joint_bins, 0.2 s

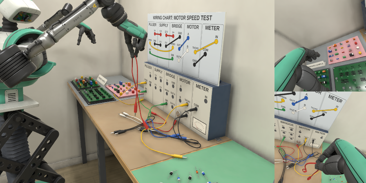R joints 99 127 -57 112 100 -83 28, 272 -561 378, 16 22 -96, 82 -58 0, 0, tips 14 40 126, 17 51 126, 7 45 62, -10 43 56, -22 42 51. L joints 99 41 -62 108 66 -100 59, 512 113 353, 0 0 -100, -100 0 0, 96, tips 15 12 123, 21 -106 124, 4 -106 125, -13 -107 122, -28 -104 102. Torso joints 252. Base. Camera -320 -1164 510, 67 67 -31, 70 -71 -1

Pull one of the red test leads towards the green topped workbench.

130 126 127 129 130 127 127 0 128 128 128 128 128 128 128 128 128 128 128 128 128 128 128 128 128 128 128 128 128 128 255 128 128 128 128 128 128 128 128 128 128 128 128 128 128 128 128 128 128 128
